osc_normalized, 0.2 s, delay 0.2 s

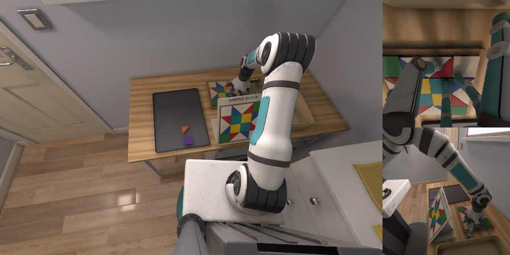R 657 -79 35, 0 0 -100, -67 74 0, 33, tips 0 -25 147, 106 -34 135, 14 20 147, -15 19 147, -107 -35 135. Base. Camera 7 189 818, 46 2 -89, 4 -100 0

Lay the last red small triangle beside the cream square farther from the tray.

[-0.001, 0.000, 0.033, 0.000, 0.000, 0.000, 0.58, 0.000, 0.000, 0.000, 0.000, 0.000, 0.000, 0.007, 0.007, -0.001, 0.000, 0.000, 0.000, 0.000, 0.000, 0.000, 0.000, 0.000, 0.000]
